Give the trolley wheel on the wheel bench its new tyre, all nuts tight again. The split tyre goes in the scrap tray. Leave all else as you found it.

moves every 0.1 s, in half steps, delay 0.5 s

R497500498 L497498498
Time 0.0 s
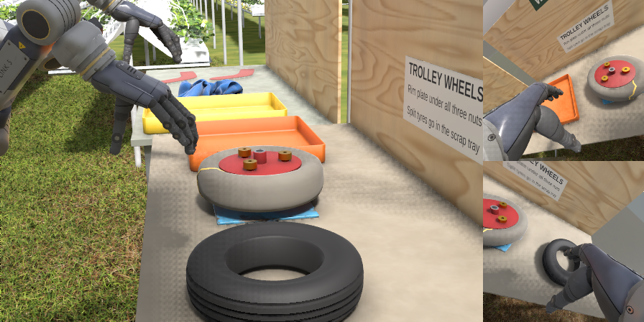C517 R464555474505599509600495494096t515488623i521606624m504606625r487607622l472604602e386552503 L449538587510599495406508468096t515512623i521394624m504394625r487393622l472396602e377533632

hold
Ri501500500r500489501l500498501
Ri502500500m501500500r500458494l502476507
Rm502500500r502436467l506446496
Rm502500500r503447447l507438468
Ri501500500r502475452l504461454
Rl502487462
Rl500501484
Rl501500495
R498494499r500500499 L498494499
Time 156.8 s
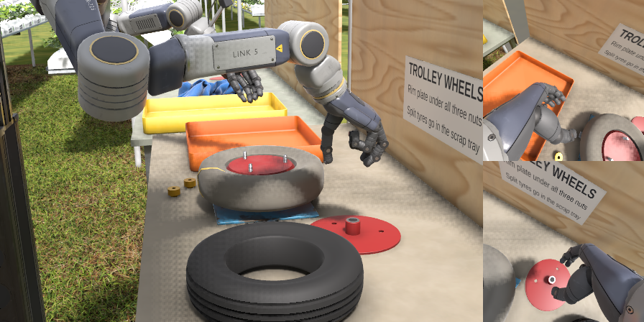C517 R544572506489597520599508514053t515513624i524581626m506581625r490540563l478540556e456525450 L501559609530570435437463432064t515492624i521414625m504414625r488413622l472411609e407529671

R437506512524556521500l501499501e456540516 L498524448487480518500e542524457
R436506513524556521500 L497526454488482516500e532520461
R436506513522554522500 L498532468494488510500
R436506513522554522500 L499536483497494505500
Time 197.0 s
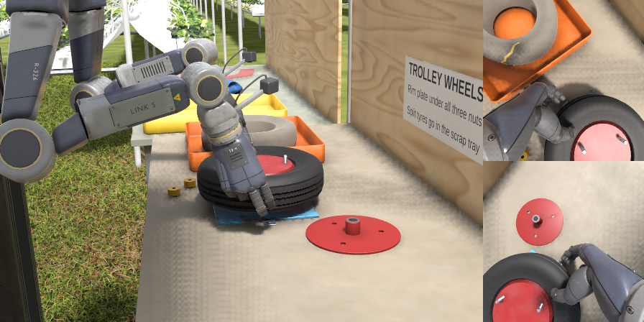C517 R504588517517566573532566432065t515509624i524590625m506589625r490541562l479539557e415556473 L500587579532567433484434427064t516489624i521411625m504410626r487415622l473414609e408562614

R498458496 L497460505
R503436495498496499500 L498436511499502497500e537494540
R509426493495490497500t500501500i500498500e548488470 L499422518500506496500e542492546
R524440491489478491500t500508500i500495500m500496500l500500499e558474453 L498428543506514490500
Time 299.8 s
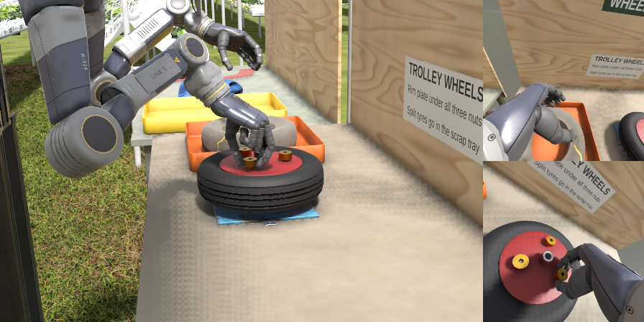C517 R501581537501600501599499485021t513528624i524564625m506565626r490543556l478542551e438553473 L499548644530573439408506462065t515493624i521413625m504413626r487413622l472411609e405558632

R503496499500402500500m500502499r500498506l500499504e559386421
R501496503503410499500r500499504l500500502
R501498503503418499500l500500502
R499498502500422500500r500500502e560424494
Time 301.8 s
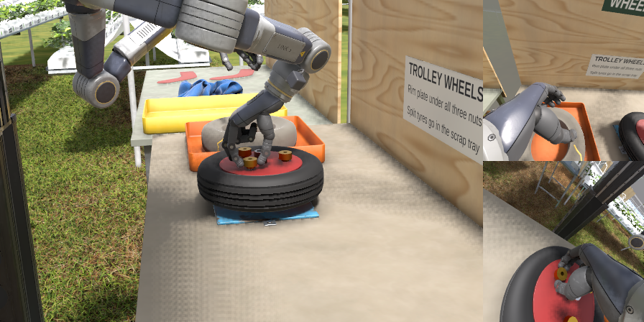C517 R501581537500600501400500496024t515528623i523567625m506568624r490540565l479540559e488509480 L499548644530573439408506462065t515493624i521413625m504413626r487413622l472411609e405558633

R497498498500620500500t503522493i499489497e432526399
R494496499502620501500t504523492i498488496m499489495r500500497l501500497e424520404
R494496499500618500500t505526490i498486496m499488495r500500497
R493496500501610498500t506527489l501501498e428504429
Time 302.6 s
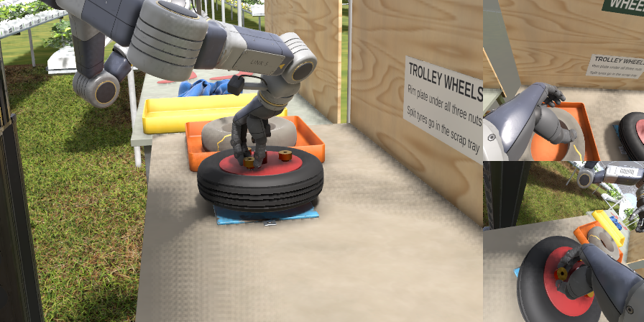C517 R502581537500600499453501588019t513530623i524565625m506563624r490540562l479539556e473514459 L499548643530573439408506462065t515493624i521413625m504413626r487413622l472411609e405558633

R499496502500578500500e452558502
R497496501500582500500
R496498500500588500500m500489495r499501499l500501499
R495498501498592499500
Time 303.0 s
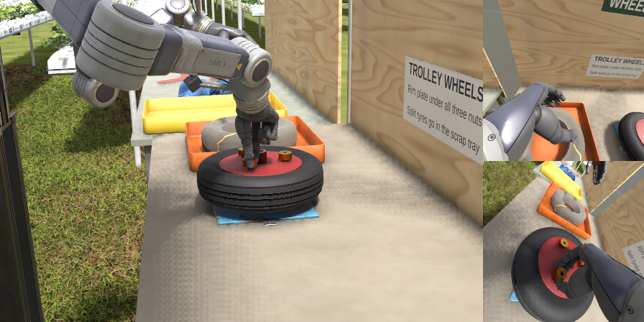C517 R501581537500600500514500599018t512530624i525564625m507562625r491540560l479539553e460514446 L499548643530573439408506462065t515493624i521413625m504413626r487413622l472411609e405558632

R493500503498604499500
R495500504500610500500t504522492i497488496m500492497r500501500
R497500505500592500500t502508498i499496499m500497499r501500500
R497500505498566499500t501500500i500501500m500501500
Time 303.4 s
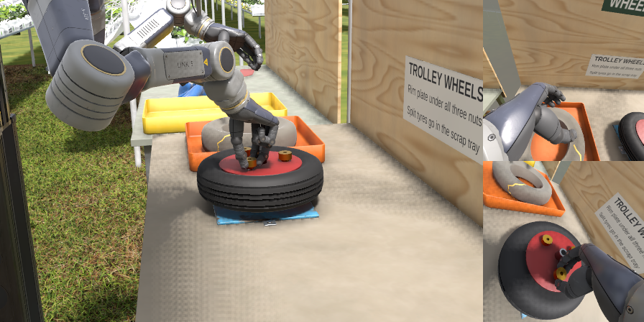C517 R501581536499600500573500568018t515530624i525564625m506561624r491541557l479540552e449527447 L499548643530573439408506462065t515493624i521413625m504413626r487413622l472411609e405558633

R498500503498536499500t501499500i501503500m500502500r500499500
Rt502498500i500504500m500503500
R497502501t501497499i500505500m500503499
Rt501494500i500506500m500508500r500500503l501498502
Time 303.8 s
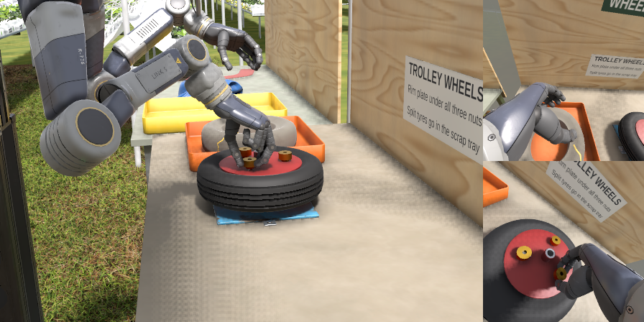C517 R501581536500600501600500508018t514529624i525564625m506561624r490541557l478541551e439549466 L499548643530573439408506462065t515493624i521413625m504413626r487413622l472411609e405558633

Rt501495500i499505500m500509500r500499503l500498505
Rt501497501i499503500m500506501r500499507l500499504
R497500498l500499503
Rm500499500l500501503
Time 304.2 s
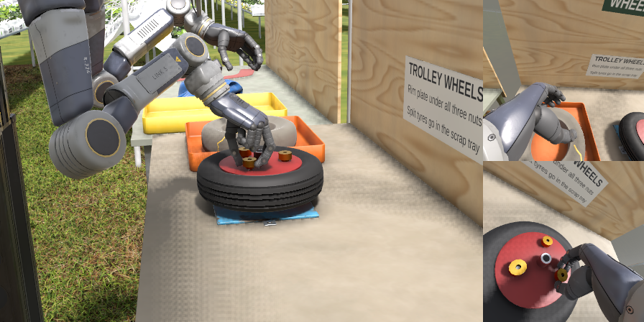C517 R501581537501600501597499476024t514526624i525566625m506564625r490541557l478541551e438555477 L499548644530573439408506462065t515493624i521413625m504413626r487413622l472411609e405558633

R497498498t500501500r500501503l500500503
Rr500500502
Rr500500502l500500502
hold
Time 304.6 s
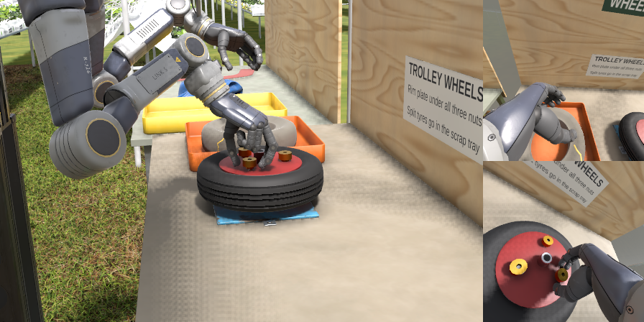C517 R501581537501600501597499477037t515521624i524572625m506573625r491540560l478539555e438555477 L499548643530573439408506462065t515493624i521413625m504413626r487413622l472411609e405558633

R497500498500488500500
R497498498500466500500
R498496496500436500500e510458420
R499498495500404500500
R500498496500392500500
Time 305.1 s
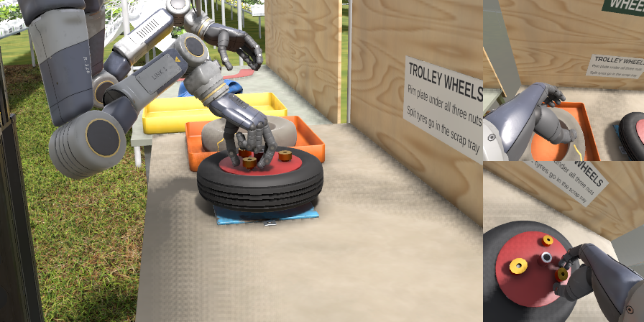C517 R501581537501600500597500477036t515521625i524572625m506572625r491540566l478539559e438555477 L499548643530573439408506462065t515493624i521413625m504413626r487413622l472411609e405558633

R501496498500398500500
R502496501502406501500
R501496503502414501500
R500496504502420501500
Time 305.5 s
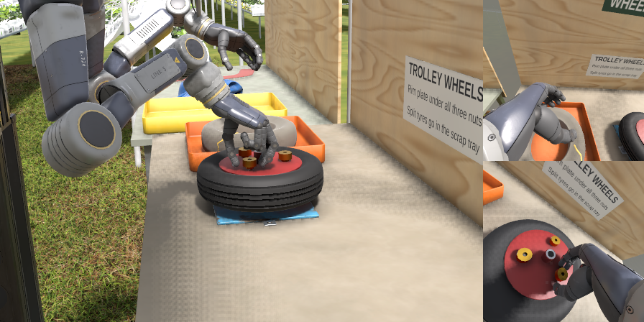C517 R501581537500600500599500512036t515521625i524572625m506572625r490540566l478540559e438551468 L499548644530573439408506462065t515493624i521413625m504413626r487413622l472411609e405558633

R498496503503424499500
R495498504503424499500m501502501
R491500507502420501500
R490500508500416500500m502508502
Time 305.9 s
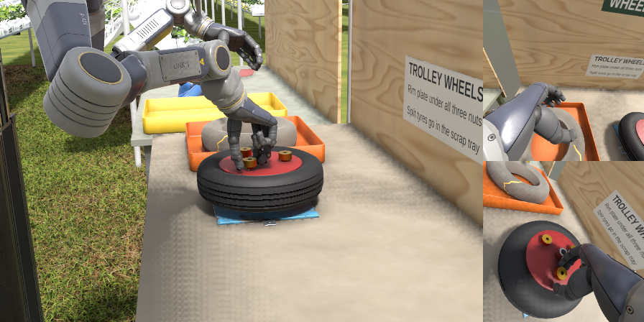C517 R501581536500600499570501571036t515521625i524572625m506572625r490540566l478540559e448529448 L499548643530573439408506462065t515493624i521413625m504413626r487413622l472411609e405558633

R492502509499404502500m502509502
R495502504499390502500m501506501e574500574
R497500501500382500500m499500500
R500500500500380500500t500503500i500498500m499496500e577480597
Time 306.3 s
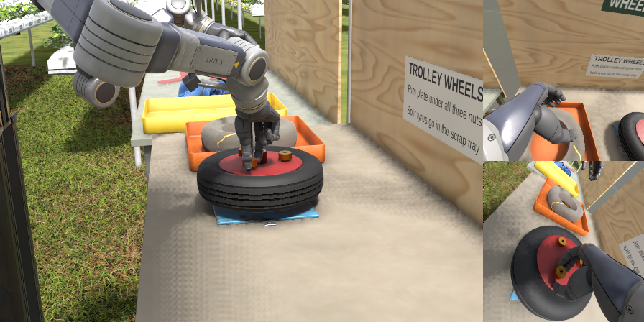C517 R502581536501600500513500599033t515521625i524572625m505566624r490540566l478540559e460513445 L499548643530573439408506462065t515493624i521413625m504413626r487413622l472411609e405558633

R498500499500380500500t500506500i500490500m499488499
R497500501498382499500i500490500m500488500e556472601
R496500500498402499500t500505500i500495500m500494500
R498500499498430499500t500504500m500500499
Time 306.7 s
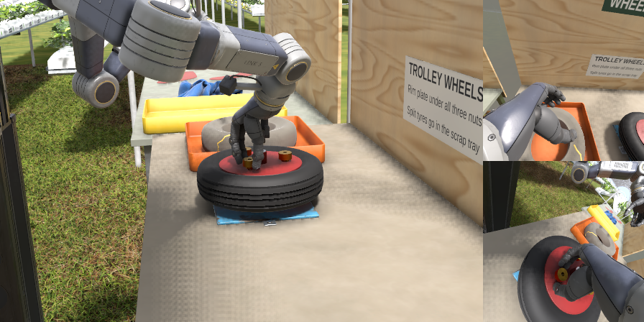C517 R501581537501600500442500581037t515521624i524572625m507575626r490540566l478540559e471514456 L499548644530573439408506462065t515493624i521413625m504413626r487413622l472411609e405558633

R499500497500480500500t500508498i499495499m500496498r500500499e510492522
R500500496500528500500t501519494i498488497m500490496r500500497l501500498
R499500495500572500500t502524491i498485495m499487495
R498498496500602500500t503521493i498487496r500500497l501501497e458524417
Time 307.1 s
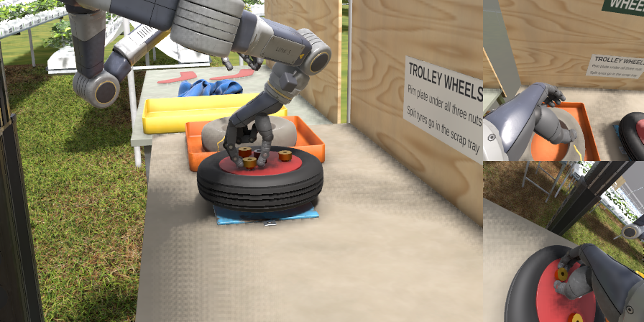C517 R501581537500600501400500507023t516526625i524565626m506565626r490540566l478540559e486509477 L499548643530573439408506462065t515493624i521413625m504413626r487413622l472411609e405558633

R498498496500618500500t504524491i498486495m499487495r500500497
R497498498500622500500t505526490i497485495m500486494l500500498e432522399
R497496498501622498500t505528489i497484494r500500497l500500498
R496496500503620499500r500500497l500500498e419512413
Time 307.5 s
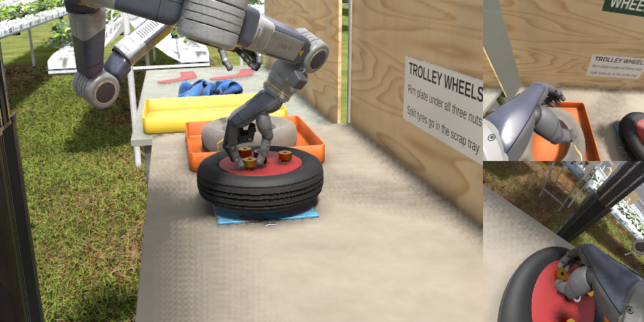C517 R501581537500600500400500504020t514529624i524565626m506564625r491540564l479540558e488508482 L499548644530573439408506462065t515493624i521413625m504413626r487413622l472411609e405558633

R496496500503608499500l500501498
R497494501502594501500r499501497l500501498
R497494501502586501500e457500467
R498496499503582499500l500501498e455518478
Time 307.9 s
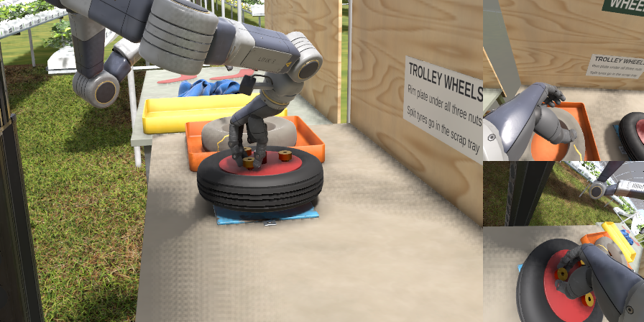C517 R501581537500600499438501578019t515529624i524564625m506563625r491540561l479540556e477513462 L499548643530573439408506462065t515493624i521413625m504413626r487413622l472411609e405558632

R501496498500580500500e454542491
R500496500499578502500t506526490i498485495r500501499
R498496499499582502500
R497498498500590500500t504527489i498484494r500502499
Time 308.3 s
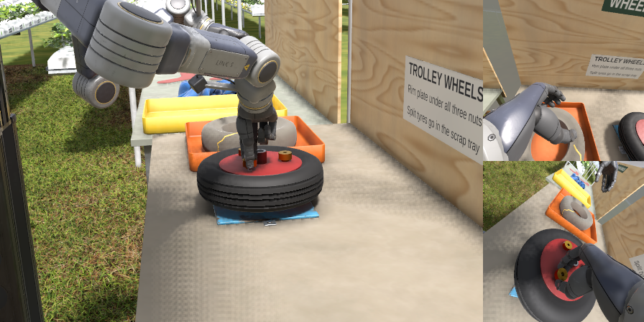C517 R501581537500600499509501600019t513529624i523564625m507563625r490540558l479541553e462514448 L499548643530573439408506462065t515493624i521413625m504413626r487413622l472411609e405558633

R494498499500596500500
R493500500498606499500
R495500501498608499500t502518494i498489497m500490496
R495500501500588500500t501504499i499498499m500498499
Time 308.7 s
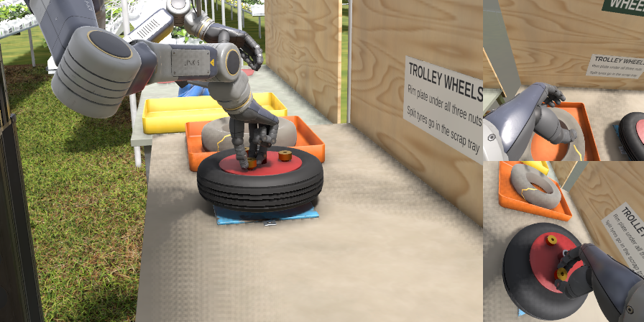C517 R501581537500600500563500578019t516529624i524564625m506563625r490541557l478542551e452522445 L499548643530573439408506462065t515493624i521413625m504413626r487413622l472411609e405558633

R495500501499554502500t500499500i500501500m500501500r500499500
R496500500499502502500t501498500i500503500m500502500
R497500498497454501500t501497500i500503500m500503500e508470444
R498498496498414499500t501495500i500505500m500505500r500500501l500500501
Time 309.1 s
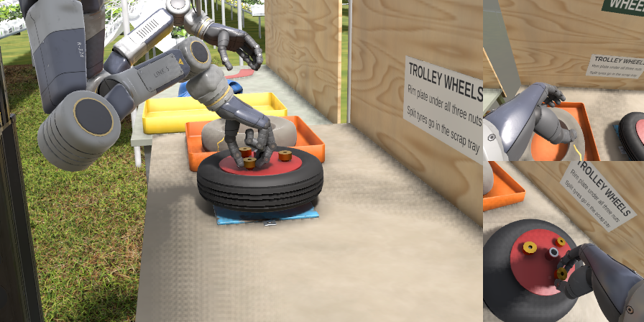C517 R501581537501600501599499514019t516529624i525564625m506563625r490542556l478542551e440545460 L499548643530573439408506462065t515493624i521413625m504413626r487413622l472411609e405558633

R498498496500394500500t500494500i500506500m500507500r500499502l500498503
R499498497499394502500t499496500i499504500r500499506l501497504
R500498500499402502500m500503500r500499505l500499504
R501496503502412501500l500500502
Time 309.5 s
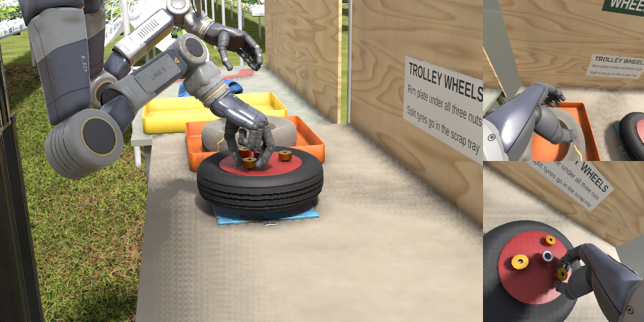C517 R501581537501600501599500486023t515527624i525566625m506565625r490542556l478542551e437554474 L499548644530573439408506462065t515493624i521413625m504413626r487413622l472411609e405558633

R501496503502418501500r500500502l500500502
R501498503503422499500i500501500r500500502
R498498503503424499500r500500502l500500502
R491500507502422501500r500500502
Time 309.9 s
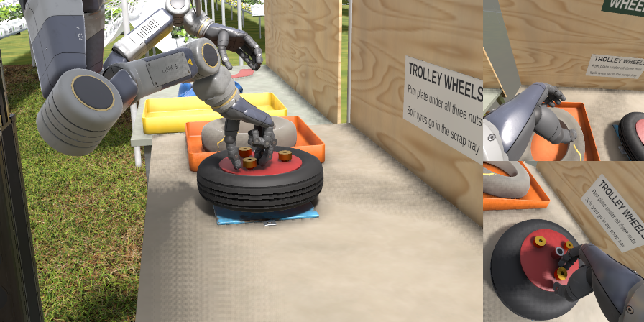C517 R501581536500600499579500561035t516522624i524572625m506572625r490540560l478540555e443537452 L499548643530573439408506462065t515493624i521413625m504413626r487413622l472411609e405558632

R489500510500418500500m502506501r500500502l500500502
R490502508499408502500m502509502r500500502
R491502507499392502500m502509502
R498500503499384502500m500502500l501499501e580492585
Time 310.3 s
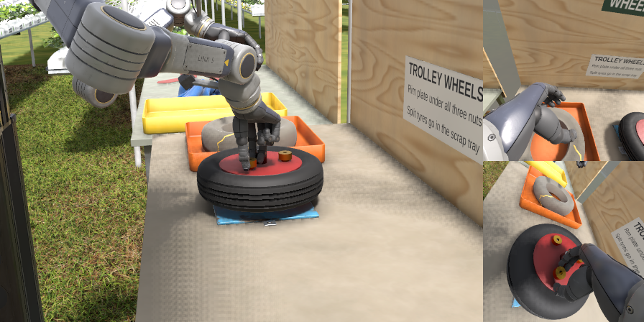C517 R502581536501600500531500595034t515521624i523572625m505568624r490540563l478540557e457515445 L499548643530573439408506462065t515493624i521413625m504413626r487413622l472411609e405558632

R500500500500380500500m499498499
R498500499500380500500t500508500i500492500m499490499e574474602
R496500500498380499500t500503500i500499500m499498500
R496500500498394499500t501512498i500494499m500495499r500500498l500501498e547474593
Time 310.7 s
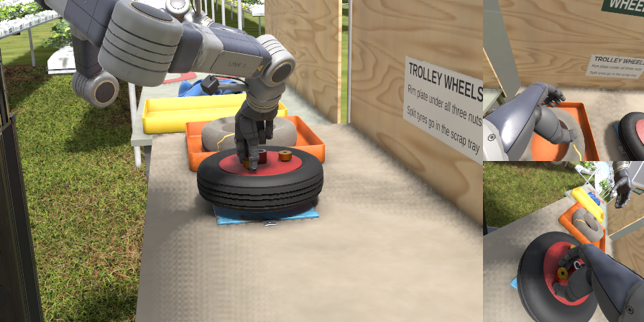C517 R501581536501600500467500594037t515521624i523572625m507573625r490540565l478540559e466514451 L499548643530573439408506462065t515493624i521413625m504413626r487413622l472411609e405558632

R497500498497420501500t500503500i500495500m500495500r499500500l500501500
R499498497500464500500t500499500i500496500m500496500r500500501
R497500498500514500500t499496501i500497501m500496501r500500501l500500501
R497500498500560500500t500508498i499497499m500498499e482514457
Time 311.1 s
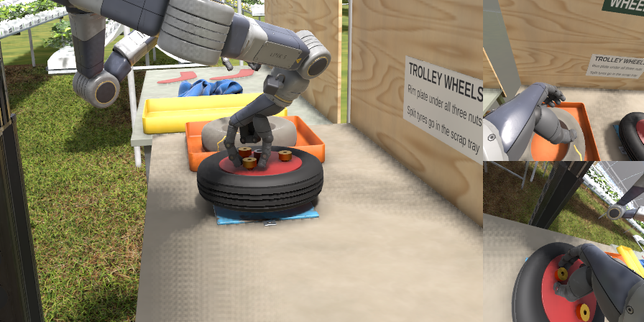C517 R501581537500600501406500533030t515524624i524569625m506569625r490540566l479539560e482511470 L499548643530573439408506462065t515493624i521413625m504413626r487413622l472411609e405558633

R498500496500596500500t501520494i499491497m500492496r500500497l500500498
R499498497501614498500t502526491i498489496m499490495l501500497e448524404
R497498498501618498500t503519494i499491497m499492496r500500497
R496496500502618501500t503521493i498489496m499491496r500500497l501501498e426520405
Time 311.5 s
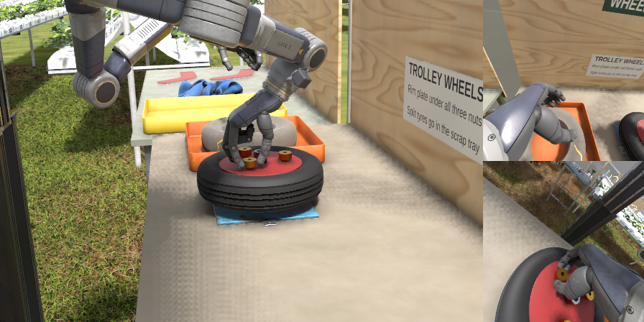C517 R501581537500600500401500487023t516527624i524566626m506566625r490540566l479540559e489507483 L499548644530573439408506462065t515493624i521413625m504413626r487413622l472411609e405558632

R497496501502618501500t504523492i498488496m500489496r500500497l501500498
R497496501500610500500t504525490i498487495m500489495r500500497l500500498e431502429
R499494502501596498500t504526490m500488495r500500497l500500498
R499494502501586498500l500500498
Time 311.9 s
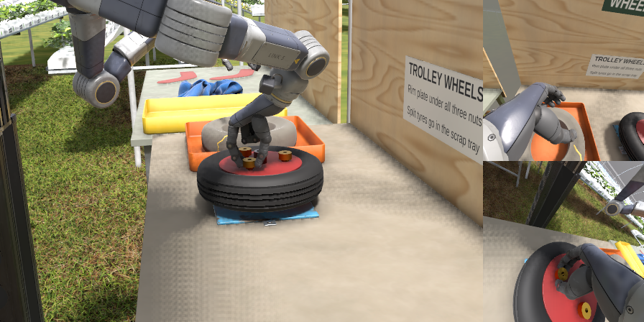C517 R501581537501600500418501558019t514530623i524564625m506565624r490540564l479540558e482511469 L499548643530573439408506462065t515493624i521413625m504413626r487413622l472411609e405558633

R500494500502582501500r500501497l500501498e456514476
R503496499502580501500e453538489
R505498499500580500500t509526490i498488496l500501498
R503498499499582502500m499486493r499501499
